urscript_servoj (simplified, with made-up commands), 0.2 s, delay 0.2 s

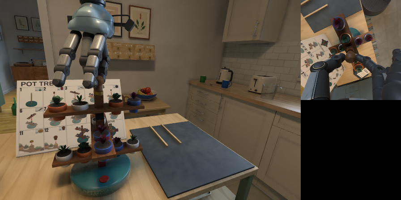R joints -2 33 27 89 -15 63 -107, 706 252 327, -2 0 -100, -76 65 1, 29, tips 0 -28 176, 30 120 161, 0 24 178, -30 120 161. Torso joints 615. Camera 285 389 399, 75 -59 -29, -60 -80 5
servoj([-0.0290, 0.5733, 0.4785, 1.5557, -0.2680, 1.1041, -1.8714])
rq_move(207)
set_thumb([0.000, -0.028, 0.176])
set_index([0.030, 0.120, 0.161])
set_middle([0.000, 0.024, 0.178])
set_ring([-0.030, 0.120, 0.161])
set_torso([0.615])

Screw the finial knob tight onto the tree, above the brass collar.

servoj([-0.1449, 0.5493, 0.3120, 1.5530, -0.1740, 1.0913, -1.1911])
rq_move(232)
set_thumb([0.000, -0.015, 0.172])
set_index([0.030, 0.107, 0.170])
set_middle([0.000, 0.008, 0.172])
set_ring([-0.030, 0.107, 0.170])
